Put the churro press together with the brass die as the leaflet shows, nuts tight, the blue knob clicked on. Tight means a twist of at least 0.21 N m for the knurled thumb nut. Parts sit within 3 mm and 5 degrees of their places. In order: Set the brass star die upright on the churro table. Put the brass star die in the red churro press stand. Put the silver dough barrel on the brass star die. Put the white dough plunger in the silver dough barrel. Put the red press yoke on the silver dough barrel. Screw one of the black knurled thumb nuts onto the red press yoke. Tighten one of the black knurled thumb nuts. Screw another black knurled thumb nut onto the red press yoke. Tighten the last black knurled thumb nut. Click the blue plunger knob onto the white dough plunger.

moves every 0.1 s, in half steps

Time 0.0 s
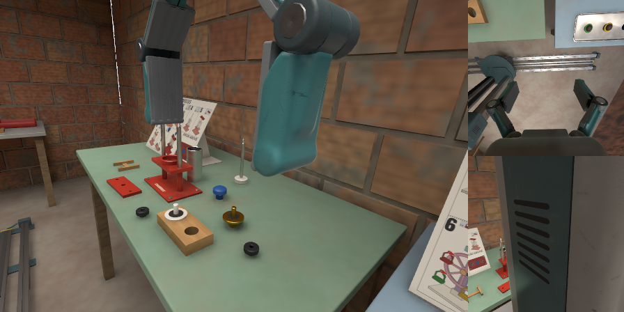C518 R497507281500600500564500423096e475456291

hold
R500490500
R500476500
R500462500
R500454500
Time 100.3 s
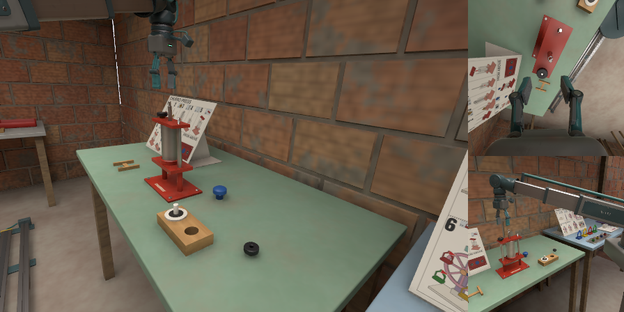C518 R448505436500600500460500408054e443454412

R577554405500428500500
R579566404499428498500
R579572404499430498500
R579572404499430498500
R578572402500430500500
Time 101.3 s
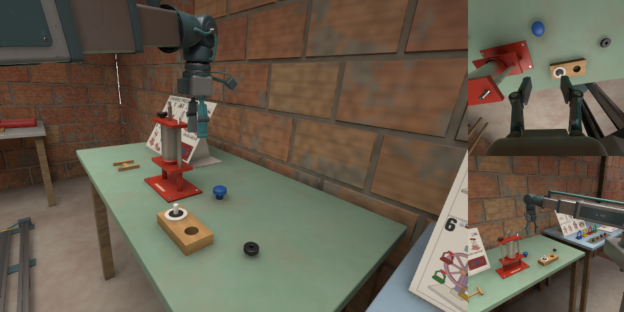C518 R480532396500600500556500417054e468478374

R578570402499430498500
R578572402499428498500
R579572404499428498500
R579572404500430500500
R579572404500432500500
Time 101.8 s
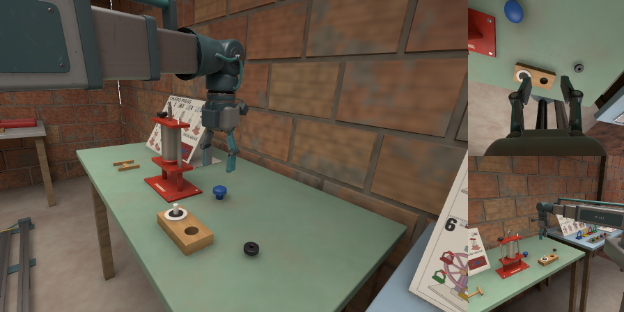C518 R496547376500600500588500453054e480491356

R577572405500434500500
R577576405499438498500
R570580412499436498500
R561582424499432498500
R545576444499438498500
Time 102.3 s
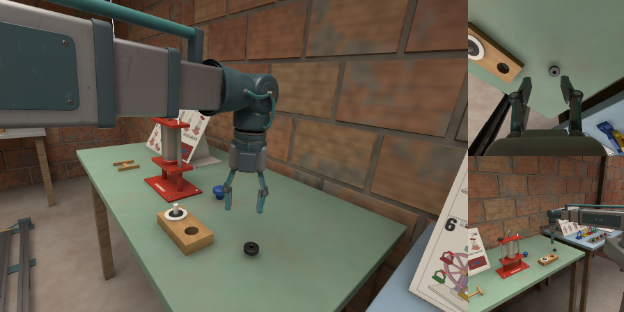C518 R509561359499600500600501492054e492504341

R528562466499452498500
R514542484499470498500
hold
hold
hold
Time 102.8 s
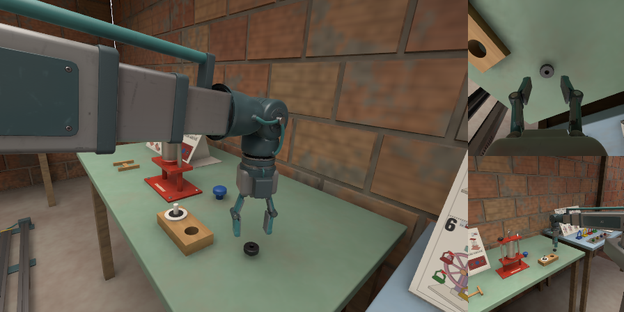C518 R514571353500600500598500519054e495511337

hold
R500512500
R501528502
R503546501
R503558501
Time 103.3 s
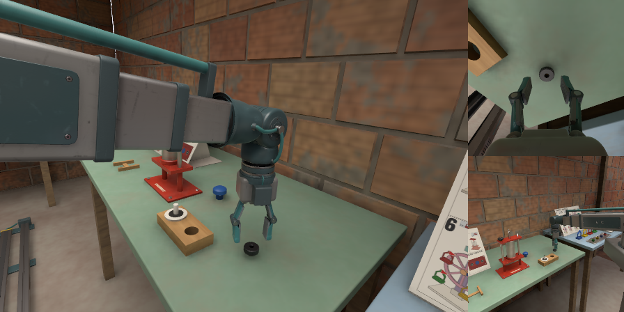C518 R514574354500600500598500519054e495514337

R503556501
R500544500
R500526500
R500512500
hold
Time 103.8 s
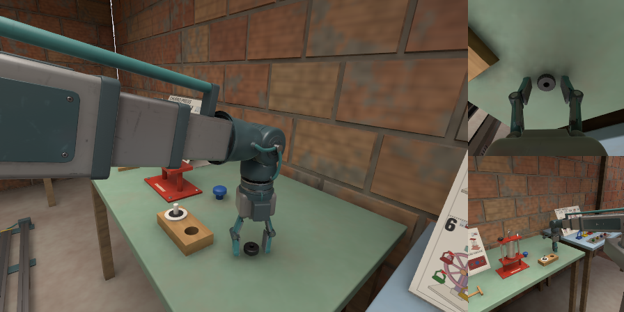C518 R514583354500600500598500519054e496520338

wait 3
R500500500500500500460
R500500500500500500460
R500500500500500500460
hold
R500500500500500500460
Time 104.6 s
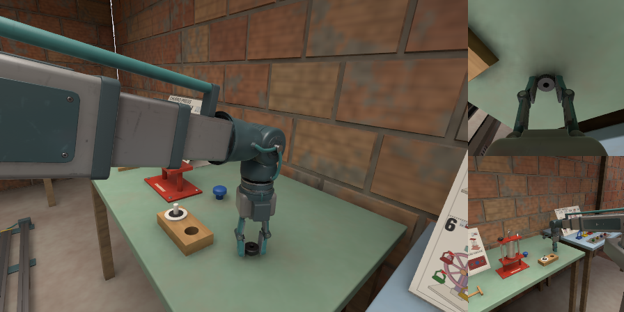C518 R514583354500600500598500519030e496521338

R500500500500500500466
hold
hold
R500498500
R500486500
